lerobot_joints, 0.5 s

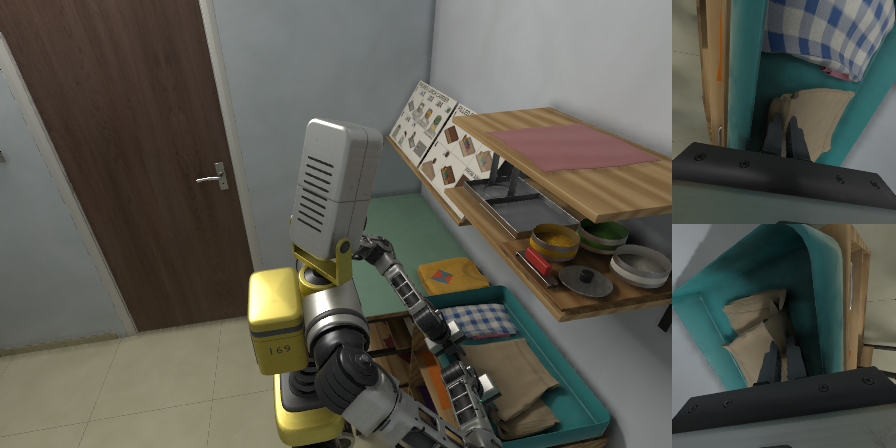R joints 55 31 -96 102 18 -70 -1, 459 -93 824, 58 1 -82, -82 0 -58, 9. L joints 50 32 -90 104 16 -72 -4, 455 94 827, 58 0 -82, 82 0 58, 8. Torso joints 483. Base. Camera -12 -647 1826, 11 84 -53, 99 -16 -5
{"right_j1.pos": 54.9, "right_j2.pos": 31.2, "right_j3.pos": -96.0, "right_j4.pos": 102.4, "right_j5.pos": 17.6, "right_j6.pos": -70.1, "right_j7.pos": -0.6, "right_grip.pos": 8, "left_j1.pos": 50.3, "left_j2.pos": 31.8, "left_j3.pos": -90.4, "left_j4.pos": 103.7, "left_j5.pos": 15.6, "left_j6.pos": -72.2, "left_j7.pos": -4.4, "left_grip.pos": 7, "t1.pos": 482.9, "forward.pos": 0.0, "left.pos": 0.0, "turn_left.pos": 0.0}

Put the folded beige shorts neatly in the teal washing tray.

{"right_j1.pos": 55.5, "right_j2.pos": 31.0, "right_j3.pos": -95.7, "right_j4.pos": 101.8, "right_j5.pos": 18.6, "right_j6.pos": -70.1, "right_j7.pos": -1.4, "right_grip.pos": 18, "left_j1.pos": 51.1, "left_j2.pos": 31.6, "left_j3.pos": -89.9, "left_j4.pos": 103.1, "left_j5.pos": 17.0, "left_j6.pos": -72.2, "left_j7.pos": -5.4, "left_grip.pos": 18, "t1.pos": 482.8, "forward.pos": -0.1, "left.pos": 0.0, "turn_left.pos": 0.0}
